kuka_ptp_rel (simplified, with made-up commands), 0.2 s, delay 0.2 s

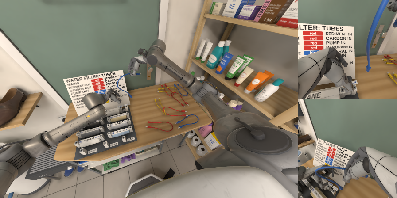R joints 49 43 -27 109 62 -74 54, 698 -121 1173, -10 52 -85, 98 20 0, 0, tips 19 44 123, 20 60 123, 7 48 68, -11 46 60. L joints 48 36 -64 101 23 -46 98, 692 -15 994, 4 -63 -78, -100 -3 -3, 20, tips 16 -25 122, 17 -76 123, 7 -47 80, -11 -44 71. Torso joints 831. Base. Head -21 46. Camera 134 -29 1530, 64 -25 -72, -36 -93 0

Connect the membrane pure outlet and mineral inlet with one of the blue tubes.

R: PTP_REL {A1 0.25, A2 -0.22, A3 -0.20, A4 -0.60, A5 0.04, A6 0.01, A7 -0.22}
L: PTP_REL {A1 0.07, A2 -0.02, A3 -0.03, A4 -0.41, A5 0.28, A6 0.34, A7 -0.17}
L: GRIP(19.6)
SET_base({forward -2.8, left -0.7, turn_left -0.47})
